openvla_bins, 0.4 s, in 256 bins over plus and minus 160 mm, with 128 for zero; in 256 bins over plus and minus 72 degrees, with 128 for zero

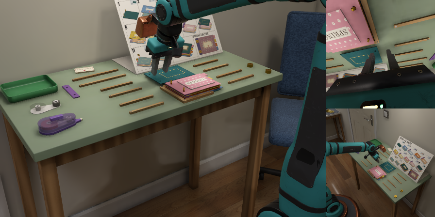R -11 -128 1261, -18 70 69, -83 27 -49, 34. Camera 1340, 0 -89 -46

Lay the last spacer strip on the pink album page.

52 131 125 128 128 129 78
